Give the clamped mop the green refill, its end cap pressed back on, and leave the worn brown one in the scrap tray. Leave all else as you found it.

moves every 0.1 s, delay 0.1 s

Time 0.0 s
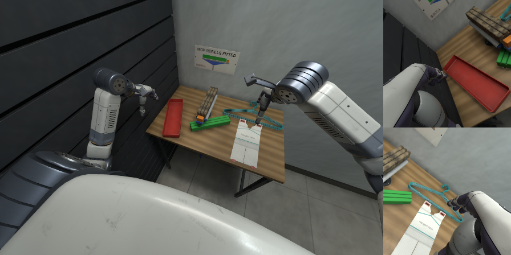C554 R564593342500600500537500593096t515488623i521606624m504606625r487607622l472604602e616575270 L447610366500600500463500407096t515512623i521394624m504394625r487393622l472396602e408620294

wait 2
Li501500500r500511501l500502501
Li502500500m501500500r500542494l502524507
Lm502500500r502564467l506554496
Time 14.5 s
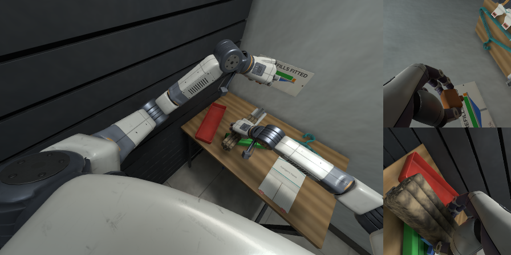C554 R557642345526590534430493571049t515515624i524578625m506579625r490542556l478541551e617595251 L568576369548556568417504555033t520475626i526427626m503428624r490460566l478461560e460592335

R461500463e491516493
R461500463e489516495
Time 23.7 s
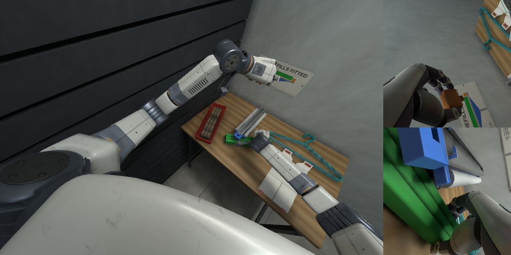C554 R599668348550586497517493598050t517511627i524576627m503576626r490540566l478539560e604611250 L568576369548556568417504555033t520475626i526427626m503428624r490460566l478461560e460592335

R501492499502499509500
R498489493502494507500
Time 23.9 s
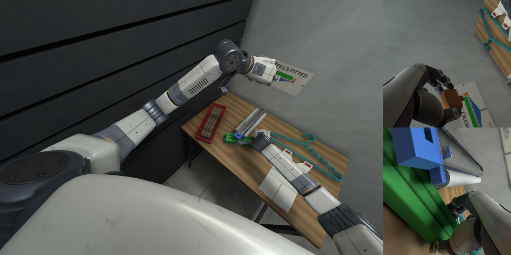C554 R599667347546589498517494598050t520511627i524576627m503576626r490540566l478539560e604611249 L568576369548556568417504555033t520475626i526427626m503428624r490460566l478461560e460592335

R494489486501489504500
R490488481500486502500
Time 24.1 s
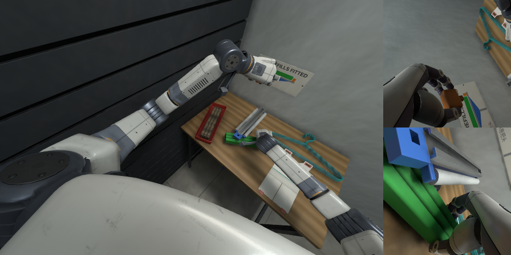C554 R598665345542591502511493599049t520511627i524576627m503576626r490540566l478539560e607610246 L568576369548556568417504555033t520475626i526427626m503428624r490460566l478461560e460592335

R488485479499484501500
R483481480499483500500
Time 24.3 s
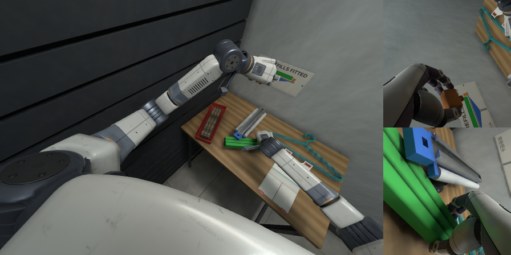C554 R596662342541591506500493600049t520511627i524576627m503576626r490540566l478539560e611608241 L568576369548556568417504555033t520475626i526427626m503428624r490460566l479461560e460592335

R479476483499483500500
R472472488499483501500
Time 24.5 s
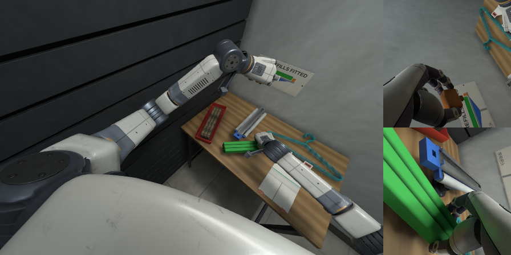C554 R591658337540591511487494599049t521511627i524576627m503576625r490540566l478539560e615605237 L568576369548556568417504555033t520475626i526427626m503428624r490460566l478461560e460592335

R467471492499483501500e511485502
R462472497499483501500e507487510
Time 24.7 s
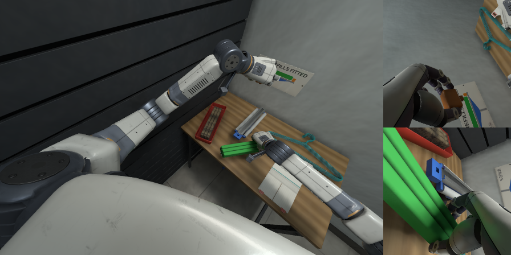C554 R585652335538591516474494596049t521511627i524576627m503576625r490540566l478539560e618602235 L568576369548556568417504555033t520475626i526427626m503428624r490460566l478461560e460592335

R459475501499483501500
R457478503499483500500
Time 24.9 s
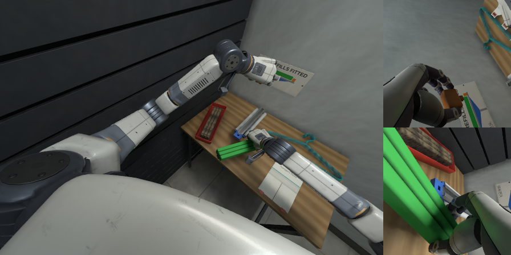C554 R576646335536591520462495592049t521511627i524576627m503576625r490540566l478539560e620599237 L568576369548556568417504555033t520475626i526427626m503428624r490460566l478461560e460592335

R458480504499483500500
R459485506499483501500
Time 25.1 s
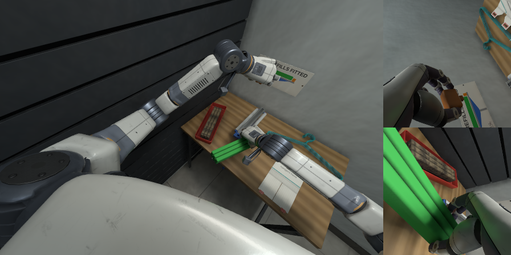C554 R567641336534591524450496587049t521511627i524576627m503576625r490540566l478539560e619598241 L568576369548556568417504555033t520475626i526427626m503428624r490460566l478461560e460592335

R462489507499484501500
R470495507499487500500
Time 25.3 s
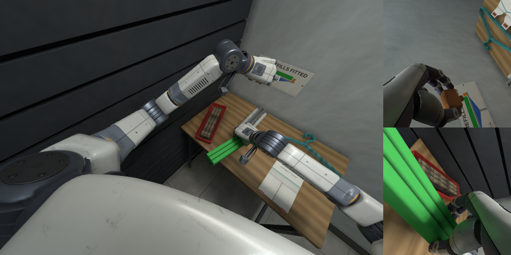C554 R558638337530591528439496579049t521511627i524576627m503576625r490540566l478539560e618598246 L568576369548556568417504555033t520475626i526427626m503428624r490460566l478461560e460592335

R479499506499491500500
R489500503500495501500
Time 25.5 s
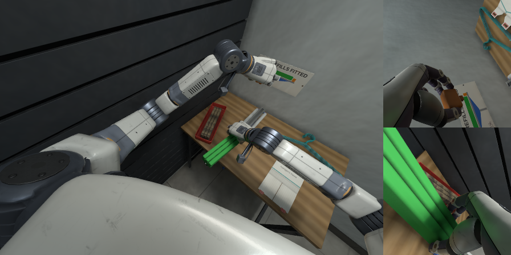C554 R552638339528591530432497574049t521511627i524576627m503576625r490540566l478539560e616598250 L568576369548556568417504555033t520475626i526427626m503428624r490460566l478461560e460592335

hold
hold
